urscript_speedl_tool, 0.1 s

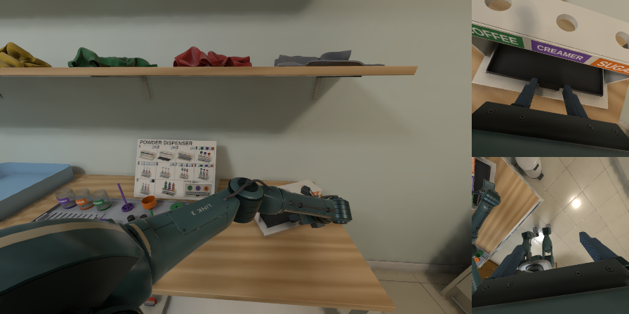R 422 57 75, 0 100 0, 83 0 -56, 110. L 256 504 468, -20 76 62, 95 -2 32, 51. Base. Head 34 27. Camera 554, 0 45 89, 100 0 0

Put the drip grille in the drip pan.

speedl(in_tool([0.000, 0.000, 0.000, 0.00, 0.00, 0.00]), a=5) # right
rq_move(0) # right
speedl(in_tool([0.000, 0.003, -0.085, 0.00, 0.00, 0.00]), a=5) # left
rq_move(137) # left
set_base([0.000, 0.000, 0.00])
set_head([0.00, 0.00])
